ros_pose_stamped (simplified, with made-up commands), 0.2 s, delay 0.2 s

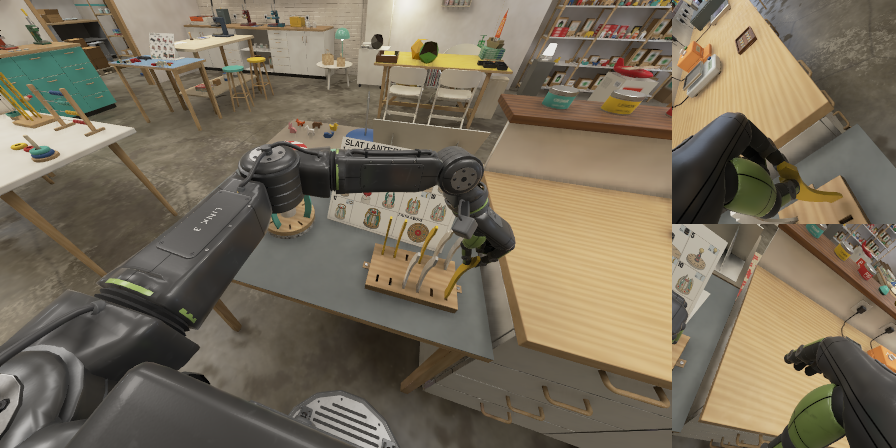R 350 -342 1196, 1 0 -100, 97 -25 1, 96, tips 15 -12 123, 21 106 124, 4 106 125, -13 107 122, -28 104 102. L 448 -175 1012, 2 -1 -100, 1 100 -1, 0, tips 15 -38 124, 16 -54 125, 6 -44 68, -10 -40 60, -21 -40 55. Base. Head 17 46. Camera 100 20 1409, 67 21 -72, 30 -96 0
right_pose: {position: {x: 0.3504, y: -0.3419, z: 1.1963}, orientation: {x: 0.792, y: 0.611, z: 0.002, w: 0.003}}
right_gripper: {position: 0.0960}
right_thumb: {thumb_x: 0.0150, thumb_y: -0.0120, thumb_z: 0.1231}
right_index: {index_x: 0.0211, index_y: 0.1057, index_z: 0.1242}
right_middle: {middle_x: 0.0040, middle_y: 0.1063, middle_z: 0.1253}
right_ring: {ring_x: -0.0125, ring_y: 0.1067, ring_z: 0.1216}
right_little: {little_x: -0.0281, little_y: 0.1044, little_z: 0.1022}
left_pose: {position: {x: 0.4479, y: -0.1754, z: 1.0116}, orientation: {x: 0.004, y: 1.000, z: -0.003, w: 0.008}}
left_gripper: {position: 0.0000}
left_thumb: {thumb_x: 0.0150, thumb_y: -0.0376, thumb_z: 0.1239}
left_index: {index_x: 0.0164, index_y: -0.0536, index_z: 0.1252}
left_middle: {middle_x: 0.0064, middle_y: -0.0437, middle_z: 0.0683}
left_ring: {ring_x: -0.0098, ring_y: -0.0403, ring_z: 0.0605}
left_little: {little_x: -0.0210, little_y: -0.0398, little_z: 0.0547}
base: {forward: 0.0000, left: 0.0000, turn_left: 0.000}
head: {pan: 0.300, tilt: 0.799}

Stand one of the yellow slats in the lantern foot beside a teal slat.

right_pose: {position: {x: 0.3503, y: -0.3416, z: 1.1964}, orientation: {x: 0.792, y: 0.611, z: 0.002, w: 0.003}}
left_pose: {position: {x: 0.3895, y: -0.1213, z: 1.0431}, orientation: {x: -0.026, y: 1.000, z: -0.002, w: 0.008}}
left_thumb: {thumb_x: 0.0162, thumb_y: -0.0484, thumb_z: 0.1205}
left_index: {index_x: 0.0182, index_y: -0.0430, index_z: 0.1211}
left_middle: {middle_x: 0.0064, middle_y: -0.0437, middle_z: 0.0642}
left_ring: {ring_x: -0.0098, ring_y: -0.0409, ring_z: 0.0578}
left_little: {little_x: -0.0213, little_y: -0.0410, little_z: 0.0518}
base: {forward: 0.0001, left: 0.0000, turn_left: 0.000}
head: {pan: 0.298, tilt: 0.799}
